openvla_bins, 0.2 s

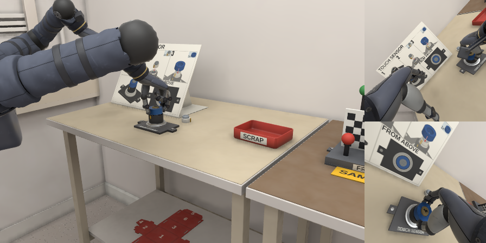R -92 -44 1111, 3 95 30, 82 -19 54, 41, tips 15 18 124, 24 75 125, 6 74 125, -10 40 60, -21 40 54. L -302 -214 1189, 3 95 30, -82 19 -53, 96, tips 15 12 123, 21 -106 124, 4 -106 125, -13 -107 122, -28 -104 102. Base. Camera 1209, -3 -95 -30

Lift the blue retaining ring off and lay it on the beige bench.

128 127 127 125 56 105 71 128 128 128 128 128 128 128 128 128 128 128 128 128 129 127 128 128 128 128 128 128 255 128 128 128 128 128 128 128 128 128 128 128 128 128 128 128 128 128 128
